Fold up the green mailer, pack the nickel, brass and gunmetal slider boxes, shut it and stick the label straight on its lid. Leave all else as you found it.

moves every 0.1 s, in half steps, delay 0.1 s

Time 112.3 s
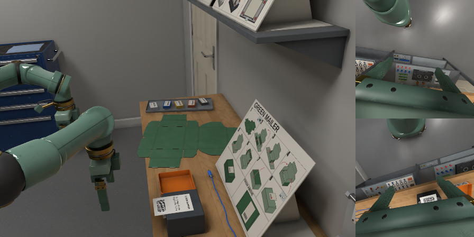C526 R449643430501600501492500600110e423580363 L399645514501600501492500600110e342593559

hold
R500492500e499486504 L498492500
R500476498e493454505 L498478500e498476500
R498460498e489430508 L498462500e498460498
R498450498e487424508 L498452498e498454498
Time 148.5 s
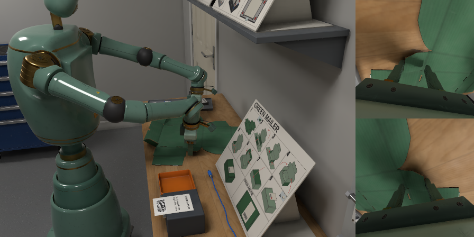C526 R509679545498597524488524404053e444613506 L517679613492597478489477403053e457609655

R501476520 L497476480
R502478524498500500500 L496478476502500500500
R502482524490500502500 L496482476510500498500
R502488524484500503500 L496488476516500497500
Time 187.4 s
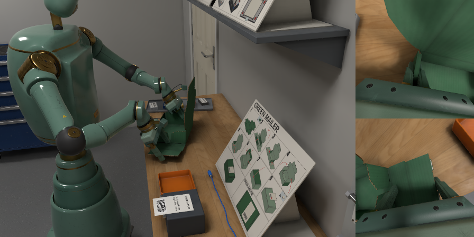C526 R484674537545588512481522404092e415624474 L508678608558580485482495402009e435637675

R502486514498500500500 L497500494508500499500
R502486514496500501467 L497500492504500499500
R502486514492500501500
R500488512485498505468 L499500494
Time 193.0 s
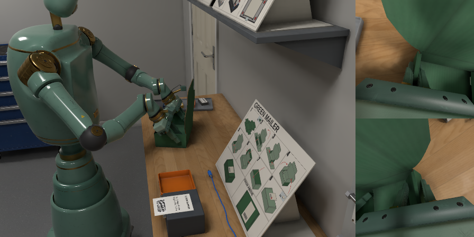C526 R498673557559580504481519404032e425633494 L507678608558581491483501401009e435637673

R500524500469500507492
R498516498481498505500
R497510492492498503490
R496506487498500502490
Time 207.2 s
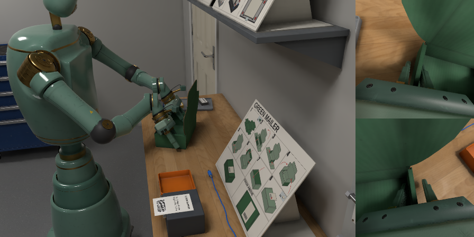C526 R497678550550581468478477405038e431634507 L506678607557582489481500402023e436636673

hold
hold
R503528493
R503528493492502489500
hold
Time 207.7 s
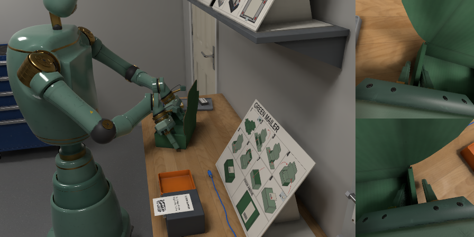C526 R497679550548582469478477405038e431634507 L506678607557582489481500402023e436636673

hold
L510502496500504500500
L515500491500506500500
L519500491500508500500
R503526493 L517500491500508500477
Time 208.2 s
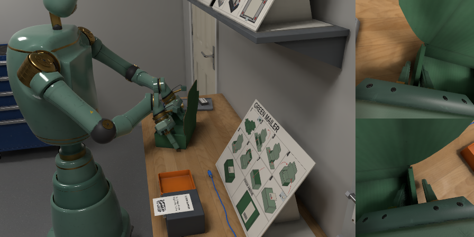C526 R497679550548582469478476405038e431634507 L507678606557582488479500402023e436636673

R503518493 L511500494
R503510493494502487497 L506500497
R503504493
R501502496494502491500
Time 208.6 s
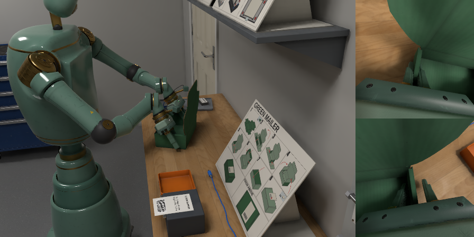C526 R497678550549581468478476405036e431635507 L509678605556582486475500403009e438635672

R501502494
R501502496494502491492
hold
R501504494
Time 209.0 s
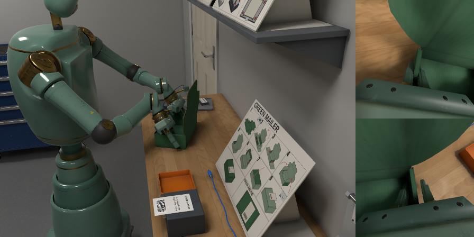C526 R497678550550580467477476406029e431635507 L510678605557581485475500403009e438635672

hold
hold
hold
hold
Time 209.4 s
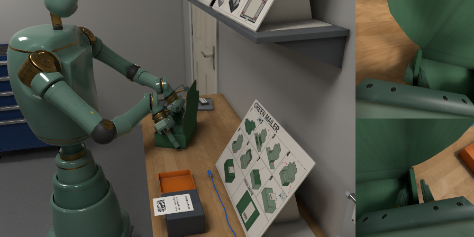C526 R497678550551580467477476406029e431635507 L510678605556581485475500403009e438635672

hold
R501510494
R501516494
R501522494
R499526492
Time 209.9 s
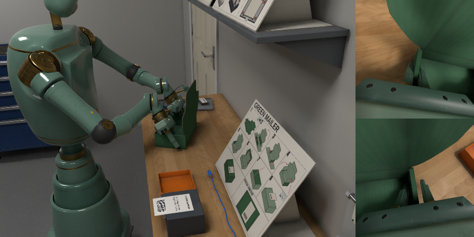C526 R497678550551580467477476406029e431635507 L510678605556582485475500403009e438635672

R499526492
R499528492
R501528492495502495500
R501526492495502495509
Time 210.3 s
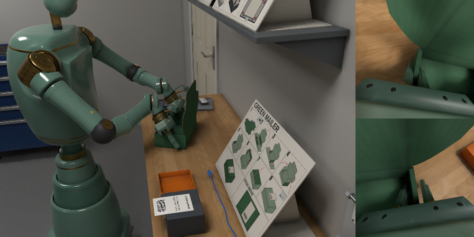C526 R497679550550581468478476405029e431635507 L509678605556582486475500403009e438635672

hold
hold
hold
R501524494494500491503
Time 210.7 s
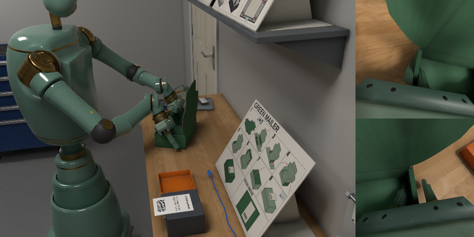C526 R497679550549581467477476406037e431635508 L509678605556582486476500403009e438635672

hold
hold
hold
R502512498500500490500 L504500501500500500510
R502500500506500489493 L504500501500500500513
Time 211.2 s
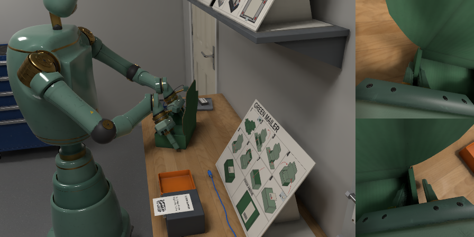C526 R497679550549581467477475406039e431635508 L509678605556582486476500403009e438635672

R503496504514500487500
R501496506520500486495
R499496508524500488500
R498496511525498490500
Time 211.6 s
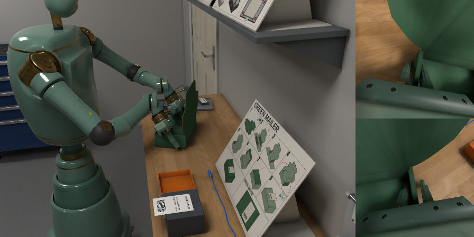C526 R497678551553581477475489404027e429635502 L510678605556582486476500403022e438635672

R499496506517498493500
hold
hold
hold
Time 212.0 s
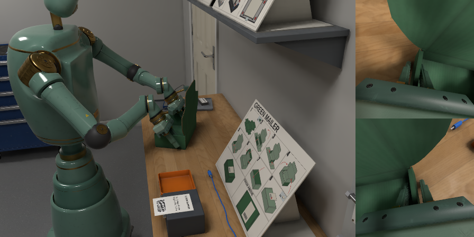C526 R497677552557581485476499403027e427635499 L510678605556582486476500403022e438635672

R500498500500500500495 L500498500
R498496498500500500496 L498494500
R490484502501500504500 L488482502501500504500
R479470506502502510505 L476468504504500510507
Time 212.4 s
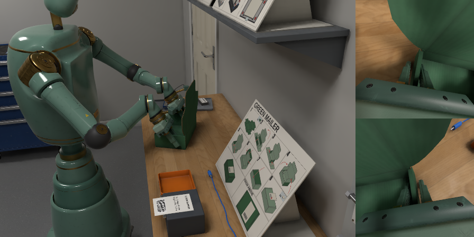C526 R496676552556582485476499403023e427634499 L509676605555582486476500403022e438635673

R465446510505502517500 L463448510505498517500
R453428510508504523505 L452432516506494525509
R454428502514512524500 L450434527504482524500
R458440491523522524500 L452452537503468520503
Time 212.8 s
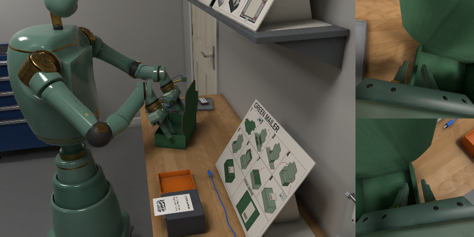C526 R487663553543590489472502404033e429632499 L500663609543590491482499402035e441630675

R466456480530536521500 L456478548502452514500
R473470472533548517500 L457496554499440508503
R474480468537554516500 L455506559499434504500
R474482468537554514500 L456508560500432502504
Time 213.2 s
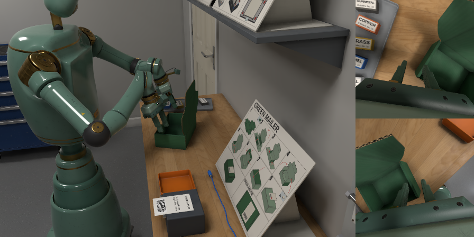C526 R481655548530595502442520421033e427628491 L490661620538592507522498403041e440628679

R474482468537554514500 L456508562500430502500
R474482468539554514500 L456508562501430504503
R474482468539552514500 L458506560501432504500
R476482466537552514500e447498452 L458506560501432504503e509448539
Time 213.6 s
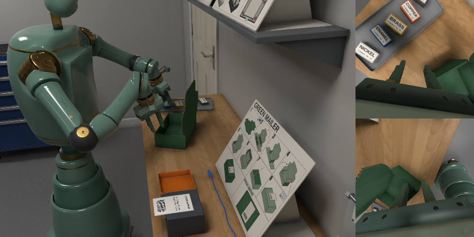C526 R476651541525595519415531457033e419626479 L481662633529593523567498426048e439624686

R474482468537552514500e441500455 L456508562499430504500
R474482468537552514500e438498456 L456508564498430502504
R476482470537550512500 L456506562500430502500
R479484471534548510500 L456506560501430504503
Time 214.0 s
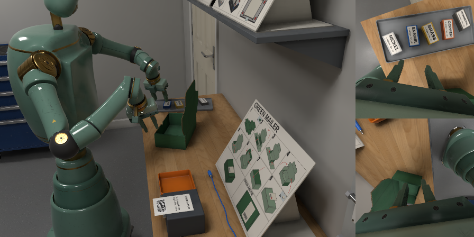C526 R471648535526590534404529496033e409626472 L473664644516593532592498462055e439617693

R484488478526536508500 L457506558499434504500
R489492486515522505500 L461506554498440502500
R495496495507510505500 L471504542498454502500
R498500498 L480502528500468502500
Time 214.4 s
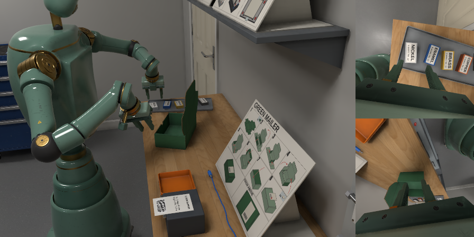C526 R468645531531585543405522524033e398624465 L464665657497594534599499510058e434609703

R500500498500500500500 L492502514500484502500
L496500503
hold
hold
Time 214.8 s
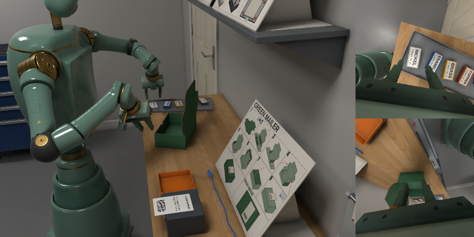C526 R468645530531585543405522524033e398624465 L463665658494594533598500517058e434608704

L498518511500500500496
L493540519500498500492
L490552524
L492554522500498500500
